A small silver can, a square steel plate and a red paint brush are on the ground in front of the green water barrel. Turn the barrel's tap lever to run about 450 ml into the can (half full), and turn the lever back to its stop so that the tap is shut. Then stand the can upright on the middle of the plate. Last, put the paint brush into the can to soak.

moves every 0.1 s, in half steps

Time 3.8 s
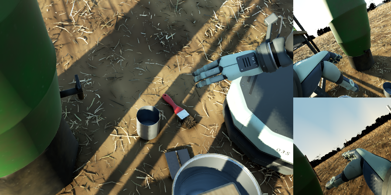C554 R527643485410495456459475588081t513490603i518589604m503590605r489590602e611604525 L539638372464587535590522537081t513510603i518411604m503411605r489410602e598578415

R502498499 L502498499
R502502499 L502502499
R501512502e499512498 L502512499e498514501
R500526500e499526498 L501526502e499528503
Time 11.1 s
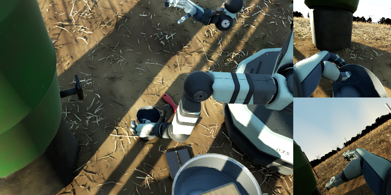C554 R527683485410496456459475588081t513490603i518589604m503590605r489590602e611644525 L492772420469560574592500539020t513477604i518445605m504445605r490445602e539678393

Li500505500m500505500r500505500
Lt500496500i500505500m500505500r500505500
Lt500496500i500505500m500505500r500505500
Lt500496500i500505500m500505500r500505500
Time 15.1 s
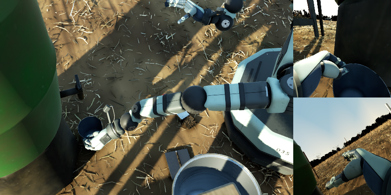C554 R527683485410496456459475588081t513490603i518589604m503590605r489590602e611644525 L441772399428560534543500590000t514467604i518458605m502459604r490463602e540701397

L500496500t501491497i499506498m502503499r500501500
Lt501500500i500499500m504499501r499500500
Lt501500500m504498501r499499500
Lt501499499i500498500r499499500
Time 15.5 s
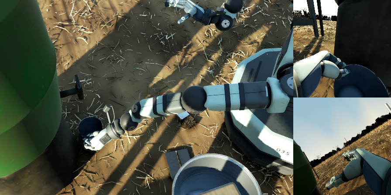C554 R527683485410496456459475588081t513490603i518589604m503590605r489590602e611644525 L441772400428560535543500590000t514470605i517458605m506458605r489461602e540701397

Lt500499499i500495501m501498499r500498500
Lt500501499i500495500m501497499r500497499
Lt500505499i500488500m500490500r500495499
Lt499510500i500483498m499488501r499486500
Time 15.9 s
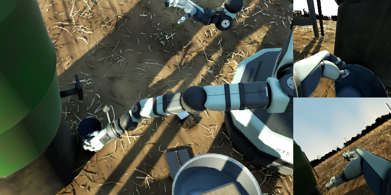C554 R527683485410496456459475588081t513490603i518589604m503590605r489590602e611644525 L441772399428560535543500590008t514473604i517452606m506452605r489458601e540701397

Lt499508500i500488497r500488501
Lt499503501i500494499m499495500
Li500500501m498499500r501494500
L502494499t500501500i500498501m498497499r501493500
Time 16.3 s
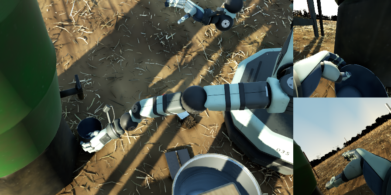C554 R527683485410496456459475588081t513490603i518589604m503590605r489590602e611644525 L441772399428560535543500590022t512478605i517443605m504445605r489446602e540701397

L503478498t500505500i500495501m499493500r500491500
L508458497t500506500i500494500r500493500
L513436494
L518420491500504500500m500498500r500498500
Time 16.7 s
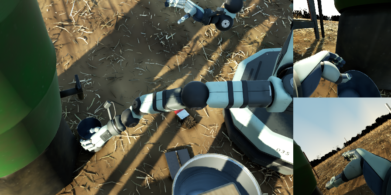C554 R527683485410495456459475588081t513490603i518589604m503590605r489590602e611644525 L442764399428560535543500590033t512483605i517438605m504438605r489438602e538691393

L523408488500510500500
L528404485500516500500
L530400483503522501500
L528396485503526501500e535402435
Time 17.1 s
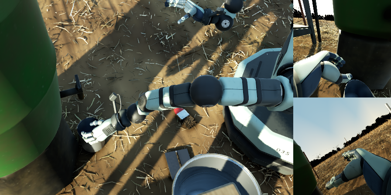C554 R527683485410495456459475588081t513490603i518589604m503590605r489590602e611644525 L448742395433559544555500584034t512484605i517437605m504437605r489437602e541669381

L524394489503528501500
L517392494501528502500
L512392497501528502500
L506390501501528502500
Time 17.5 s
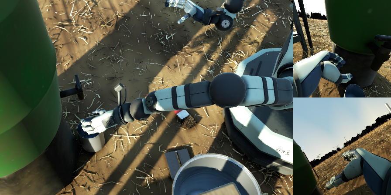C554 R527683485410495456459475588081t513490603i518589604m503590605r489590602e611644524 L452719395442558557570500571034t512484605i517437605m504437605r489437602e550652369

L500388504501528502500
L495390508503528501500
L492398510503526501500
L490410511501522502500
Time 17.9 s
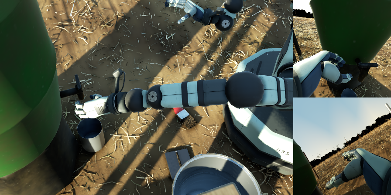C554 R527683485410495456459475588081t513490603i518589604m503590605r489590602e611644524 L451698396454557568582500557034t512484605i517437605m504437605r489437602e558645363

L492430510500516500500
L494452509500512500500
L496476505
L498492501
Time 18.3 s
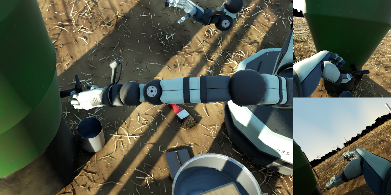C554 R527683485410496456459475588081t513490603i518589604m503590605r489590602e611644525 L450690398459557571586500550034t512484605i517437605m504437605r489437602e559643364

hold
hold
L496510517t500501500i500499500m500499500r500499500
L492522531t500498500i500501500m500502500r500502500
L488526536t500496500m500501500
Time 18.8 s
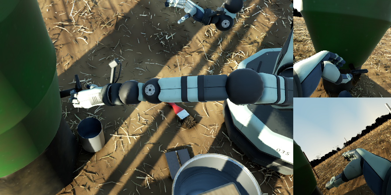C554 R527683485410496456459475588081t513490603i518589604m503590605r489590602e611644525 L449691400459557571586500551035t512484605i517437605m504437605r489437602e557644366

L486522535t501490499i500504500m500503500
L488520529t500499500i500502500m500501500
L489518524
L492508514
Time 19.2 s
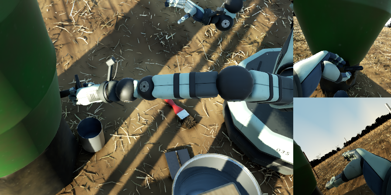C554 R527683485410496456459475588081t513490603i518589604m503590605r489590602e611644525 L446697407459557571586500551028t513480604i517440605m504439605r489439602e553647370

hold
hold
L502498499t500499500i500501500m500502500r500502500
Lt500495500i500504500m500505500r500505500
hold
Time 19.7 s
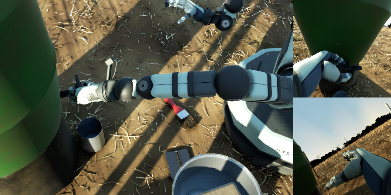C554 R527683485410496456459475588081t513490603i518589604m503590605r489590602e611644525 L445697408459557571586500551028t512481605i517440605m504440605r489440602e553648371

Lt500495500i500504500m500505500r500505500
Lt500496500i500504500m500505500r500505500
Lt500496500i500504500m500505500r500505500
Lt500496500i500504500m500505500r500505500
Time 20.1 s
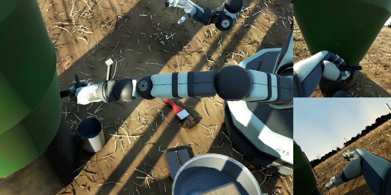C554 R527683485410496456459475588081t513490603i518589604m503590605r489590602e611644525 L445698408459557571586500551016t513475605i517446605m504447605r489447602e553648371

Lt500496500i500504500m500505500r500505500
Lt500495500i500504500r500504500
Lt500500499i500505500m500500499
Lt501493498i500503499m500503499r500504500
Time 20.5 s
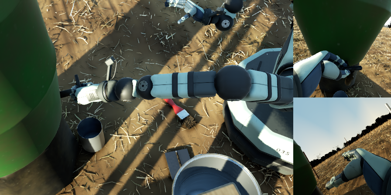C554 R527683485410496456459475588081t513490603i518589604m503590605r489590602e611644525 L445697408459557571586500551010t513472605i517450605m504449606r489452602e553648371

Lt502481492i500508496m500507497r500503500
Lt503474489i500512494m500509496
Lt502480492i500509496m500507497
Lt502480492i499510496m500507496
Lt503478490i499512495m501508496
Lt503476489i499513495m501509496
Lt503474488i499514494
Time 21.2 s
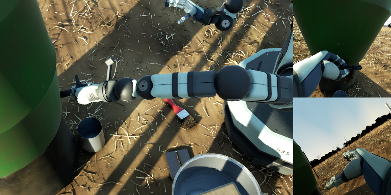C554 R527683485410496456459475588081t513490603i518589604m503590605r489590602e611644525 L445698408459557571586500550006t513470604i518451604m503451605r489455602e553648371

L503496501500492500500t503475488
L506496501498486501500t503476489
L507496503498478501500t503477490i500513495
L509496504500472500500t503478490
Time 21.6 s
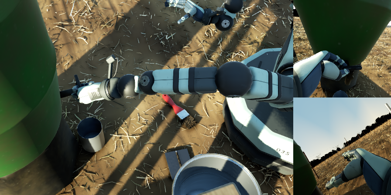C554 R527683485410496456459475588081t513490603i518589604m503590605r489590602e611644525 L446698408453558567581500558006t513469604i517451605m504450606r489455602e553645373

L511496507500468500500t503479491i499512495
L511494507498466501500t503480492
L510494508498468501500t502482492m500509496
L510494508500468500500i500512496
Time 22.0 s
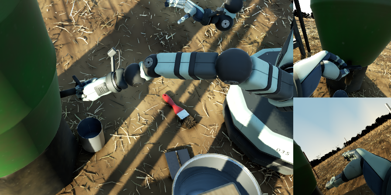C554 R527683485410496456459475588081t513490603i518589604m503590605r489590602e611644525 L447698409439558554566500575006t513469604i516450605m503450606r489455602e554642381

L511494510500468500500t502482493i501511496m500508496
L509494511498468501500
L508494512498468501500
L508494512501468502500i499513495m501509496r500501500
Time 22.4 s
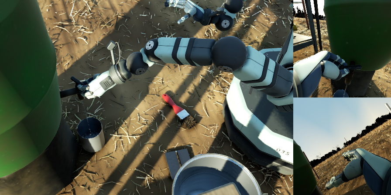C554 R527683485410496456459475588081t513490603i518589604m503590605r489590602e611644525 L448698410428558538547500588006t513468604i518450605m503450606r489455602e553643392

L506494513501468502500t502484494
L506492513498468501500i498512495
L504492514498468501500t502485494r500501500
L501492513500468500500m501508496
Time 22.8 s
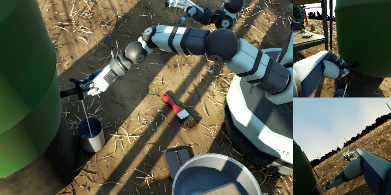C554 R527683485410496456459475588081t513490603i518589604m503590605r489590602e611644525 L449698412421557520525500597006t513469604i517450605m503451606r489456602e551648405

L502492511500474500500t501486495i500511496
L502492511501482502500
hold
L500492504500498500500
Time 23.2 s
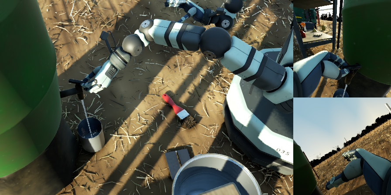C554 R527683485410496456459475588081t513490603i518589604m503590605r489590602e611644525 L449698413419557509511500599006t513468604i518449605m503451606r489456602e549654414

hold
hold
hold
L500492504498502501500
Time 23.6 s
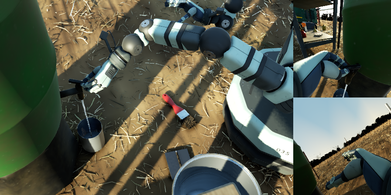C554 R527683485410496456459475588081t513490603i518589604m503590605r489590602e611644525 L449698413419558509510500599006t513468604i518449605m503451606r489456602e549655414

Lt501487495i499512496
hold
L499492503
hold
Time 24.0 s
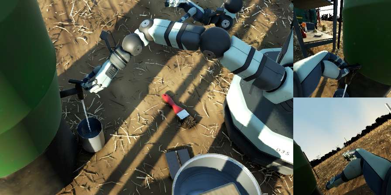C554 R527683485410496456459475588081t513490603i518589604m503590605r489590602e611644525 L449698413419557508510500599006t513468604i517449605m503451606r489456602e549655414

hold
Lt500488496i500512496
hold
hold
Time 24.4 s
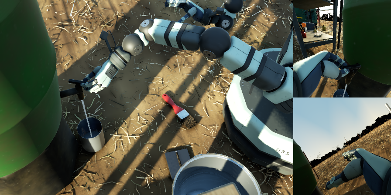C554 R527683485410496456459475588081t513490603i518589604m503590605r489590602e611644525 L449698413419557508510500599006t513469604i518449605m503451606r489456602e549655414

Lt500489496i499511496
Li499510497m501506497
Lt500490496
Li499510496
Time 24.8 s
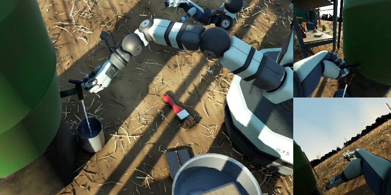C554 R527683485410496456459475588081t513490603i518589604m503590605r489590602e611644525 L449698413419557508510500599006t513469604i518449606m503451606r489456602e549655414

hold
hold
Lt500487495i500512496m501507496
Lt500485494i500513495m501508496
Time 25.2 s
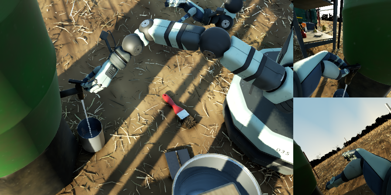C554 R527683485410496456459475588081t513490603i518589604m503590605r489590602e611644525 L449698413419557508510500599006t513469604i517449605m503451606r489456602e549655414

hold
Lt500485494
hold
hold
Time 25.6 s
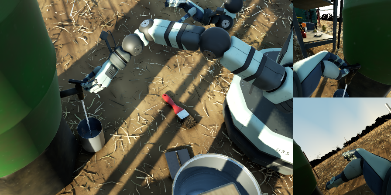C554 R527683485410496456459475588081t513490603i518589604m503590605r489590602e611644525 L449698413419557508510500599006t513468604i517450605m503452606r489456602e549655414

hold
hold
hold
hold
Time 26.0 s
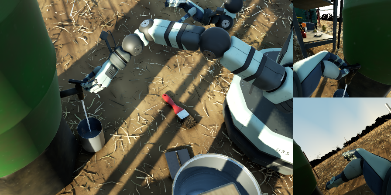C554 R527683485410496456459475588081t513490603i518589604m503590605r489590602e611644525 L449698413419557508510500599006t513468604i517450605m503452606r489456602e549655414

hold
hold
hold
hold
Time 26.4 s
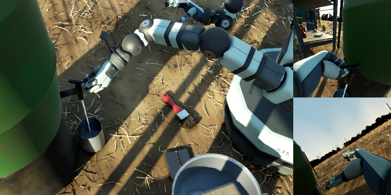C554 R527683485410496456459475588081t513490603i518589604m503590605r489590602e611644525 L449698413419557508510500599005t513468604i517450605m503452605r489456602e549655414

hold
hold
hold
hold
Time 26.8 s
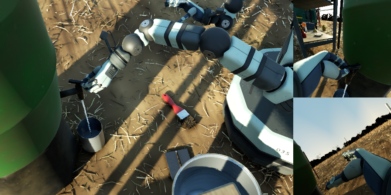C554 R527683485410496456459475588081t513490603i518589604m503590605r489590602e611644525 L449698413419557508510500599005t513468604i517450605m503452605r489456602e549655414

hold
hold
hold
hold
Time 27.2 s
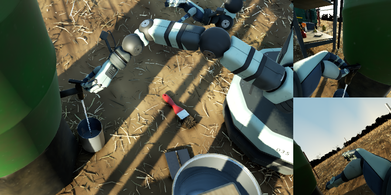C554 R527683485410496456459475588081t513490603i518589604m503590605r489590602e611644525 L449698413419557508510500599005t513468604i517450605m503452605r489456602e549655414

hold
hold
Lt499486495i500514495
hold
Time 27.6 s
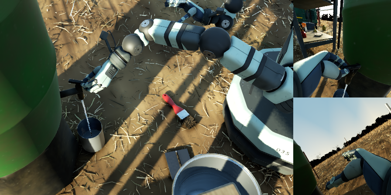C554 R527683485410496456459475588081t513490603i518589604m503590605r489590602e611644525 L449698413419557508510500599005t513468604i517450605m503452605r489456602e549655414

hold
hold
Lt499487495i498512495
hold
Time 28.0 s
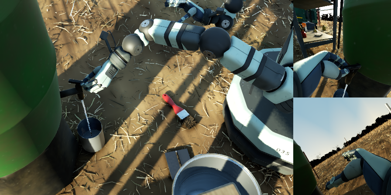C554 R527683485410496456459475588081t513490603i518589604m503590605r489590602e611644525 L449698413419557508510500599005t513469604i518450605m503452605r489456602e549655414

Lt498488496i498512496
hold
Lt499488496
hold
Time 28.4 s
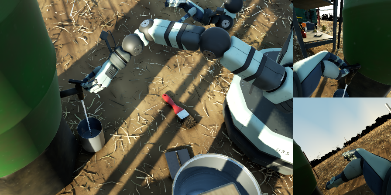C554 R527683485410496456459475588081t513490603i518589604m503590605r489590602e611644525 L449698413419557508510500599006t513469604i517450605m503452606r489456602e549655414

Lt499489496i500510496m501507496
Lt499490497i500509497
Lt498491497m500506497
Li500510497m500506497
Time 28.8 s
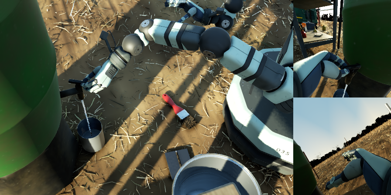C554 R527683485410496456459475588081t513490603i518589604m503590605r489590602e611644525 L449698413419557508510500599006t513469604i517449605m504451606r489456602e549655414

hold
Lt499492497
Li500508497
hold
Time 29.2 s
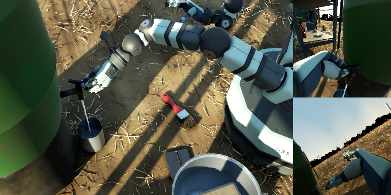C554 R527683485410496456459475588081t513490603i518589604m503590605r489590602e611644525 L449698413419557508510500599006t512469604i517450605m503451606r489456602e549655414

Li500509496
Lt499491497i500510497
Lt499489496i500511496
Lt500488496i499512496m501507496
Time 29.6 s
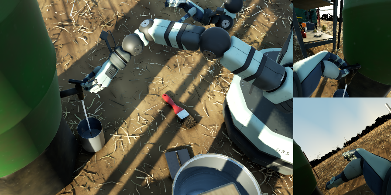C554 R527683485410496456459475588081t513490603i518589604m503590605r489590602e611644525 L449698413419557508510500599006t512469604i518450605m503451606r489456602e549655414

hold
hold
hold
hold
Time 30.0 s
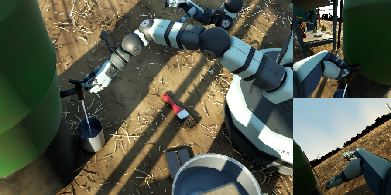C554 R527683485410496456459475588081t513490603i518589604m503590605r489590602e611644525 L449698413419557508510500599006t512469604i517450605m503452606r489456602e549655414

hold
hold
hold
Lt499489496i500511496
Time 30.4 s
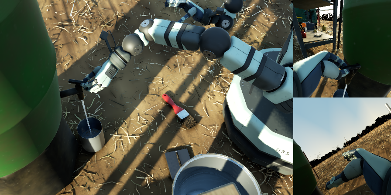C554 R527683485410496456459475588081t513490603i518589604m503590605r489590602e611644525 L449698413419557508510500599006t512469604i517450605m503452606r489456602e549655414

hold
hold
hold
hold
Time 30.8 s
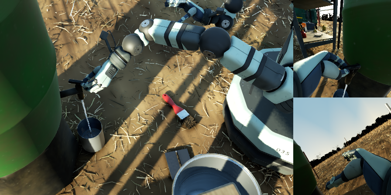C554 R527683485410496456459475588081t513490603i518589604m503590605r489590602e611644525 L449698413419557508510500599006t512469604i517450605m503452606r489456602e549655414

hold
hold
hold
hold
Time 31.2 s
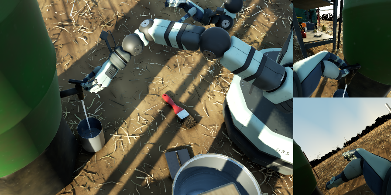C554 R527683485410496456459475588081t513490603i518589604m503590605r489590602e611644525 L449698413419557508510500599006t512469604i517450605m503452606r489456602e549655414

hold
hold
hold
hold
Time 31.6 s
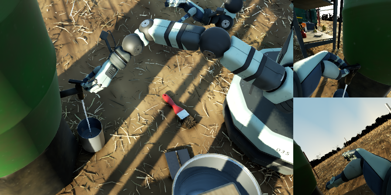C554 R527683485410496456459475588081t513490603i518589604m503590605r489590602e611644525 L449698413419557508510500599006t512469604i517450605m503452606r489456602e549655414

hold
hold
hold
hold
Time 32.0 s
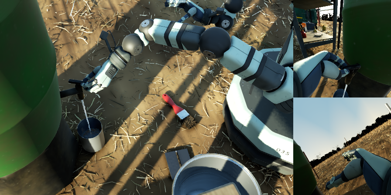C554 R527683485410496456459475588081t513490603i518589604m503590605r489590602e611644525 L449698413419557508510500599006t512469604i517450605m503452606r489456602e549655414

hold
hold
hold
hold
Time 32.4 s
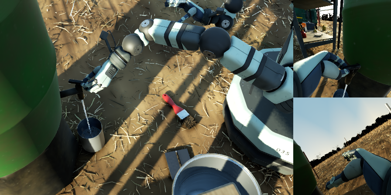C554 R527683485410496456459475588081t513490603i518589604m503590605r489590602e611644525 L449698413419557508510500599006t512469604i517450605m503452606r489456602e549655414

hold
hold
hold
hold
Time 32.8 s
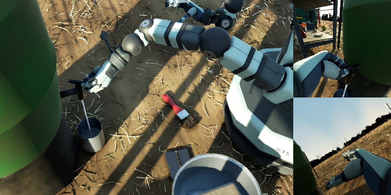C554 R527683485410496456459475588081t513490603i518589604m503590605r489590602e611644525 L449698413419557508510500599006t512469604i517450605m503452606r489456602e549655414

hold
hold
hold
hold
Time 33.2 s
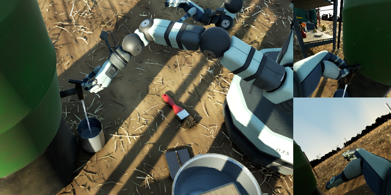C554 R527683485410496456459475588081t513490603i518589604m503590605r489590602e611644525 L449698413419557508510500599006t512469604i517450605m503452605r489456602e549655414

hold
hold
hold
hold
